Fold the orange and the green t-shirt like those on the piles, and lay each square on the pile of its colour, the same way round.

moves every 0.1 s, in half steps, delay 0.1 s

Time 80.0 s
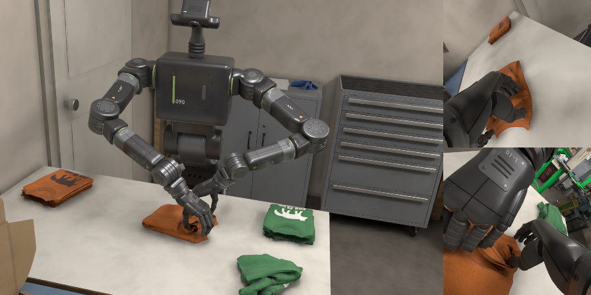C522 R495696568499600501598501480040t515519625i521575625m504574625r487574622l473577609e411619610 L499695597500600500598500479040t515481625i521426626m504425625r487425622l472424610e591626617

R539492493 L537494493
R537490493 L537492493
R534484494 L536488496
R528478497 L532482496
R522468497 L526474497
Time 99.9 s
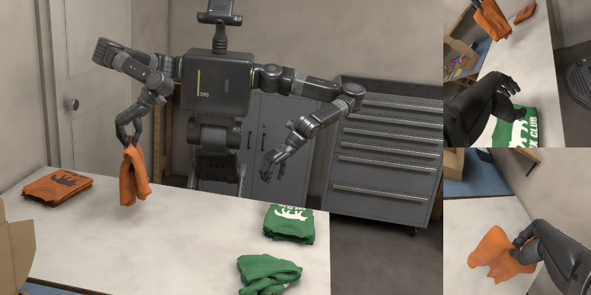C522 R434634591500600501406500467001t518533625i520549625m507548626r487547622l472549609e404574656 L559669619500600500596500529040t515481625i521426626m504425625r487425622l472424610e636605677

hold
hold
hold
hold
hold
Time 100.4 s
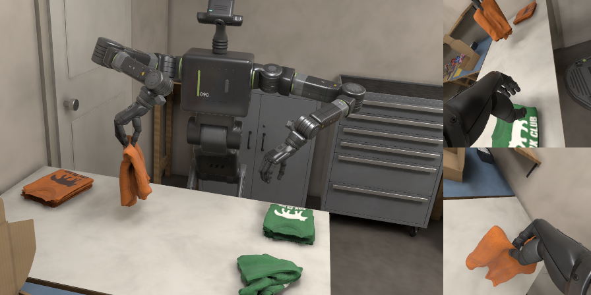C522 R434634591500600501406500466001t518533625i520549625m507548626r487547622l472549609e404574656 L559669619500600500596500529040t515481625i521426626m504425625r487425622l472424610e636605677

hold
hold
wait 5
R484498504500496500500
R470496504500492500500e480494517
R454496506498488500500e467492528
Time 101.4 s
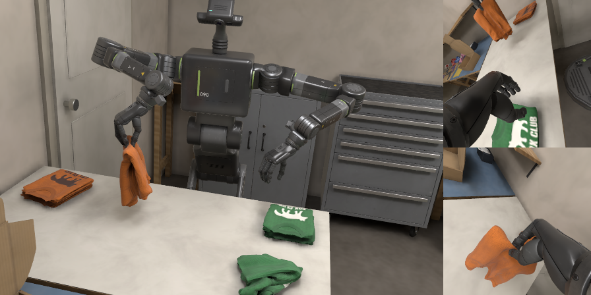C522 R433634591500600501406500465001t518533625i520549625m507548626r487547622l472549609e403574656 L559669619500600500596500529040t515481625i521426626m504425625r487425622l472424610e636605677

R446496506498484500500
R437496510498482500500
R433496510498480500500
R431496510498478500500
R433498510500478502500
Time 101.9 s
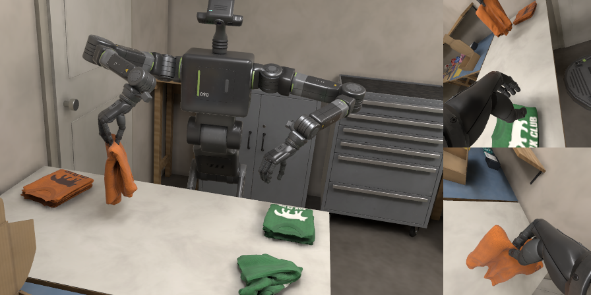C522 R419634592499600499412499452001t518533625i520549625m507548626r487547622l472549609e392574666 L559669619500600500596500529040t515481625i521426626m504425625r487425622l472424610e636605677

R433496510498480502500e458504551
R433498510498480500500
R433496510498478500500
R433498510500478500500
R433496510498480502500
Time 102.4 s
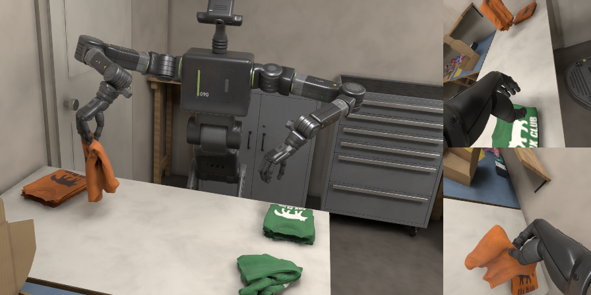C522 R403633594499600499422498438001t518533625i520549625m507548626r487547622l472549609e381577679 L559669619500600500596500529040t515481625i521426626m504425625r487425622l472424610e636605677

R433498510498480502500
R435498510498480500500
R433498510498480500500
R433498512498480500500e481510545
R433498512498482502500
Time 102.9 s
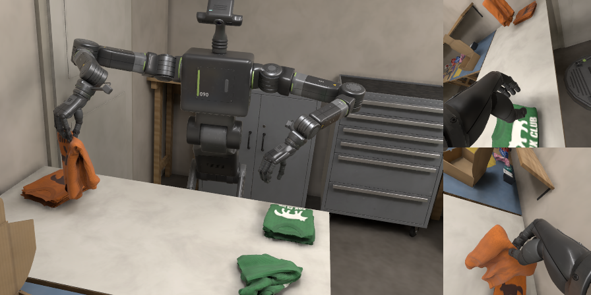C522 R384633596498600497436497423000t519533625i520549625m507548626r487547622l472549609e373582692 L559669619501600500596500529040t515481625i521426626m504425625r487425622l472424610e636605677

R435498514498486502500
R435502516498488500500
R435502516498488500500
R436504518498488502500
R436504518498490502500
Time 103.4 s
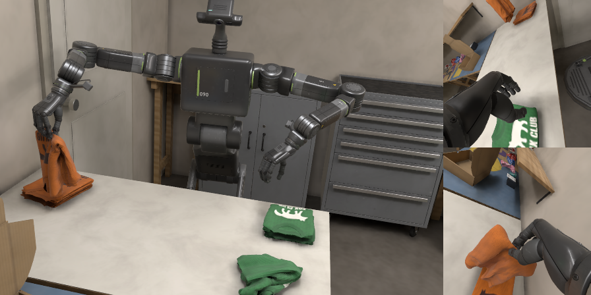C522 R367634600498600496447495415000t519533625i520549625m507547626r487547622l472549609e370586702 L559669619501600500596500529040t515481625i521426626m504425625r487425622l472424610e636605677

R436504520498490500500
R444502517498490500500
R452504516498490502500
R463502513498492502500
R475500509
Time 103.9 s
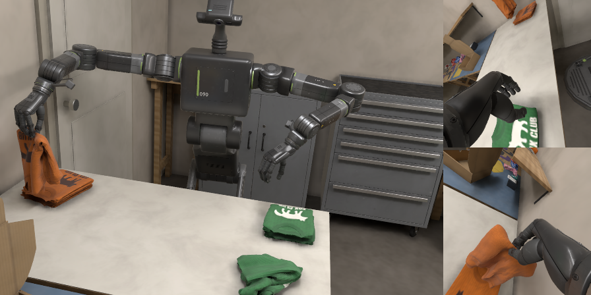C522 R351635604497600494456493411000t519533625i520549625m507547626r487547622l472549609e368589708 L559669619501600500596499529040t515481625i521426626m504425625r487425622l472424610e636605677

R488498503
hold
hold
hold
hold
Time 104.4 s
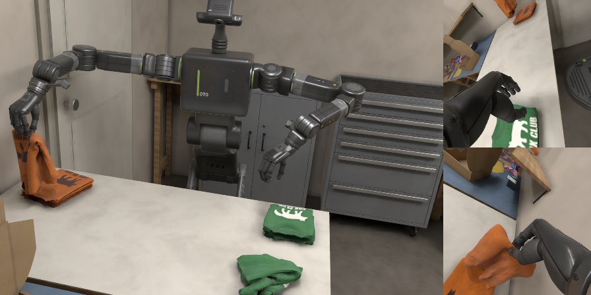C522 R347636605497600493457493410000t519533625i520549625m507547626r487547622l472549609e368590709 L559669619501600500596499529040t515481625i521426626m504425625r487425622l472424610e636605677

hold
hold
R504498500
hold
R504498500
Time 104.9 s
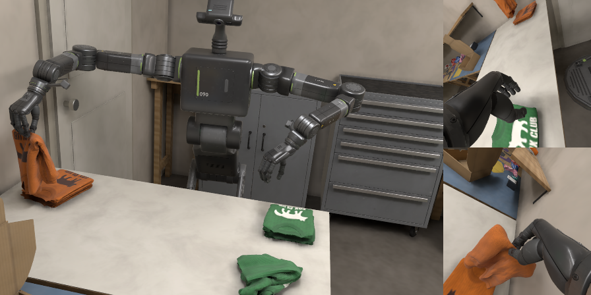C522 R347636605497600493457493410000t519533625i520549625m507547626r487547622l472549609e368590709 L559669619501600500596499529040t515481625i521426626m504425625r487425622l472424610e636605677

R502498500500498500500
hold
hold
hold
hold
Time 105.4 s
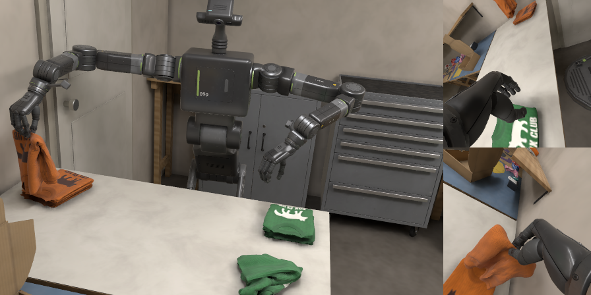C522 R348636605497600493458493410000t519533625i520549625m507547626r487547622l472549609e368590709 L559669619501600500596499529040t515481625i521426626m504425625r487425622l472424610e636605677

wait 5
R502504502
R502512502498500500500
R503524506494500503500
R505530507492500503500
R507534511493500505500
R508534515491500505500
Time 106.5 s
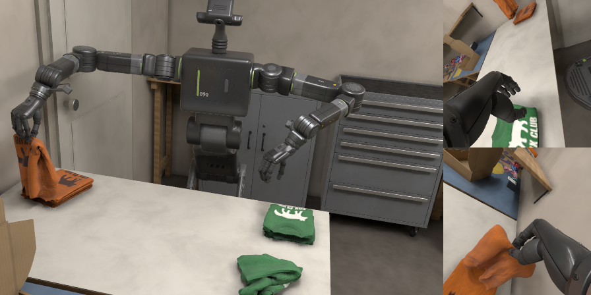C522 R348641606496599490458489410000t519533625i520549625m507547626r487547622l472549609e367592711 L559669619501600500596499529040t515481625i521426626m504425625r487425622l472424610e636605677

R511534521491500505500
R513530527490500503500
R516528528490500503500
R516526530490500503500
R516526528491500505500
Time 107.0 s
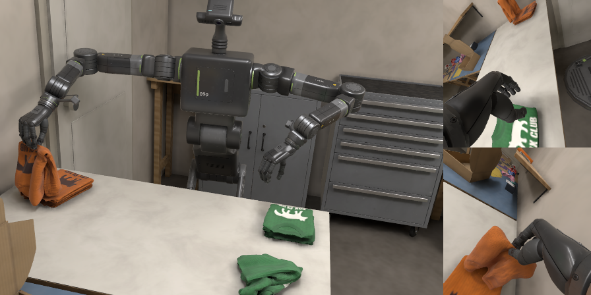C522 R351649611492598482459480411000t519533625i520550625m507547626r487547622l472549609e367596720 L559669619501600500596499529040t515481625i521426626m504425625r487425622l472424610e636605677

R514526529491500505500
R514528529490500503500
R514528529490500503500
R516528528491500505500
R516526528491500505500
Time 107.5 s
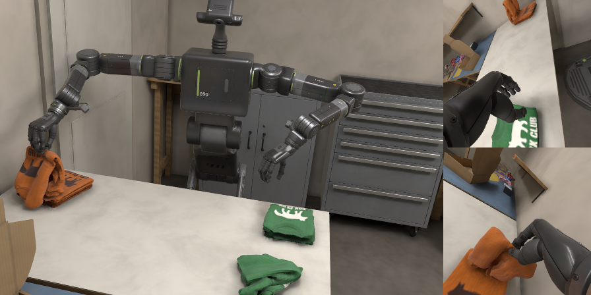C522 R354657618488596473459471413000t519534625i520550625m507547626r487547622l472549609e367599729 L559669619501600500596499529040t515481625i521426626m504425625r487425622l472424610e636605677

R516528530491500505500
R514528529491500505500
R514528529490500503500
R516526528490500503500
R514526531491500505500
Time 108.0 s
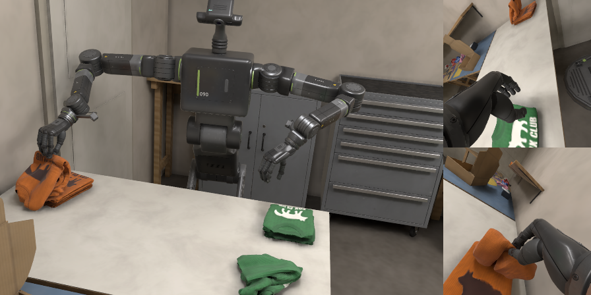C522 R357664626484592465461461416000t519534625i520550625m507547626r487547622l472549609e368601736 L559669619501600500596499529040t515481625i521426626m504425625r487425622l472424610e636605677

R514524529491500505500
R516526528491500505500e502498516
R516526528491500505500e503496510
R516526528490500503500e501494508
R514526529490500503500e501494506
